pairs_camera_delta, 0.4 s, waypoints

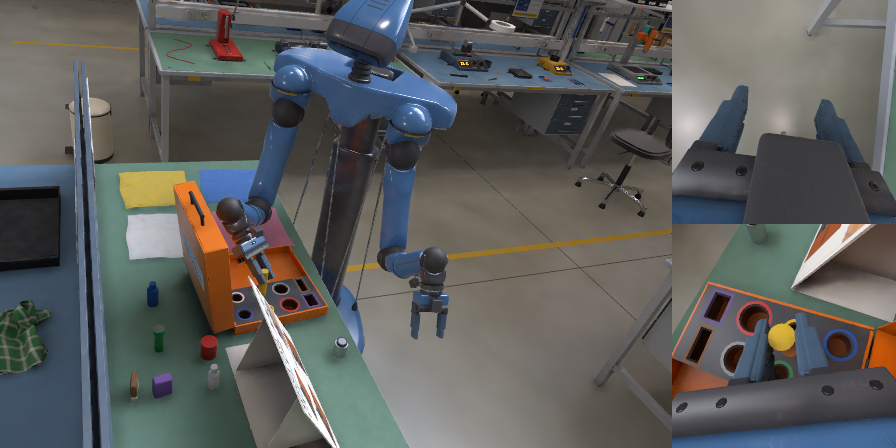R -205 157 1560, 46 89 7, -57 36 -74, 25. L 269 322 1570, -7 99 13, -96 -3 -28, 71. Base. Camera 1978, 18 -81 -56

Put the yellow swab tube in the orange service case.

R: position x=+19 y=+43 z=-6 rotation rx=+2.4 ry=-2.5 rz=+0.2 grip=-3 | L: position x=+0 y=+0 z=+0 | base forward=+0 left=+0 turn_left=+0.0
